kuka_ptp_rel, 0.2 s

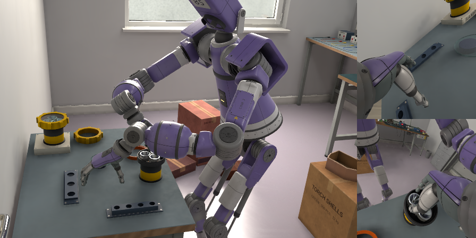R joints 79 10 -69 80 94 -88 -53, 368 79 105, -22 -14 -97, -53 85 0, 28, tips 15 17 124, 15 77 126, 7 43 74, -10 41 65. L joints 67 37 -54 87 47 -54 19, 588 141 62, 1 -6 -100, -92 38 -3, 96, tips 15 15 121, 21 -108 123, 4 -109 124, -13 -109 120. Torso joints 465. Base. Camera 880 1245 794, -42 -82 -40, -90 43 6

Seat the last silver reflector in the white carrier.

R: PTP_REL {A1 0.07, A2 0.02, A3 0.05, A4 0.08, A5 0.06, A6 -0.07, A7 0.10}
R: GRIP(28.2)
R: SET_ring({ring_x 0.0, ring_y 0.1, ring_z 1.1})
